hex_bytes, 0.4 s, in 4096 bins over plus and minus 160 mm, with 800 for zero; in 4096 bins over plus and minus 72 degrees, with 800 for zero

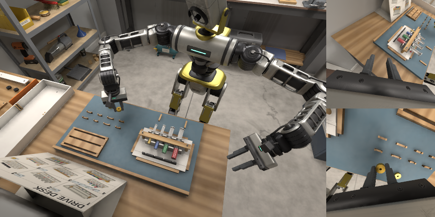R -231 681 533, 0 100 0, -97 0 -24, 25. L 249 601 221, -73 67 -14, -19 1 98, 34. Base. Camera 771, 0 79 62, 100 1 0

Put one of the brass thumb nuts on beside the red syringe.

B674B076A7FE801756FF8800800800800800800B14800800800
